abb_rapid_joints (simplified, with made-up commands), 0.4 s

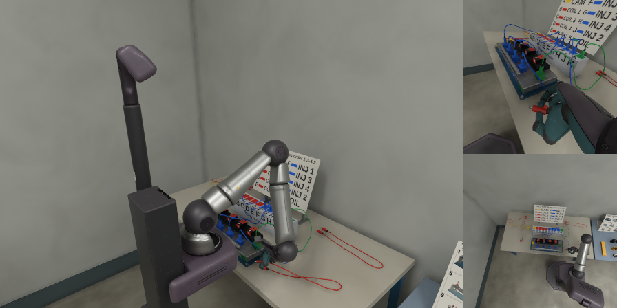R joints 8 63 -27 123 -90 -70 37, 326 -6 69, -28 38 -88, 77 64 3, 2, tips 17 34 106, 19 57 109, 6 45 63, -10 42 56, -22 41 51. Torso joints 806. Base. Camera -348 -735 903, 57 76 -32, 79 -61 -4
MoveAbsJ [7.8,62.6,-26.8,122.9,-90.0,-70.2,36.5], v10, fine, tool0;
g_MoveTo 1.7;
Set_thumb [16.9,34.5,105.8];
Set_index [19.5,57.4,108.6];
Set_middle [6.3,44.9,62.9];
Set_ring [-10.3,41.9,56.0];
Set_little [-21.9,41.4,50.8];
Set_torso [805.8];
Set_base [0.0,0.0,0.0];

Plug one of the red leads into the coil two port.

MoveAbsJ [3.8,48.0,-26.8,132.2,-81.6,-68.4,28.2], v200, fine, tool0;
g_MoveTo 0.0;
Set_thumb [18.3,42.3,102.3];
Set_index [20.5,48.2,103.5];
Set_middle [6.3,44.4,63.3];
Set_ring [-10.5,42.2,55.9];
Set_little [-21.5,41.4,50.6];
Set_base [0.2,0.0,0.0];
